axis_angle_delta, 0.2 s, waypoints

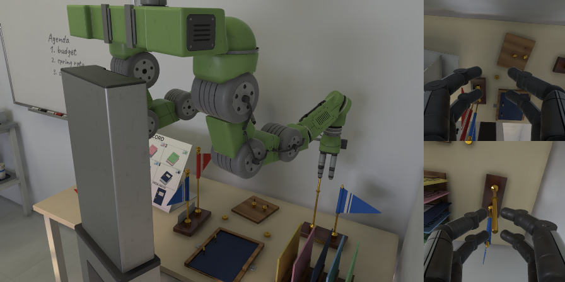R 610 -179 268, 0 -1 -100, 89 45 0, 16, tips 18 -16 147, 18 16 146, -18 16 146, -18 -15 146. L 547 195 334, 0 0 -100, 35 -94 0, 34, tips 18 25 147, 18 -25 146, -18 -25 146, -18 25 146. Base. Camera -428 -737 815, 62 70 -36, 75 -66 2

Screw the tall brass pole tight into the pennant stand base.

right position: 0.6 0.6 0.0; rotation: 0.00 0.00 1.00 30.0; gripper: 1.7; thumb: 0.0 0.0 0.0; index: 0.0 0.0 0.0; middle: 0.0 0.0 0.0; ring: 0.0 0.0 0.0
left position: 0.0 0.0 0.0; gripper: 3.5; index: 0.0 0.0 0.1; middle: 0.0 0.0 0.1; ring: 0.0 0.1 0.1
base: 0.0 0.0 0.0
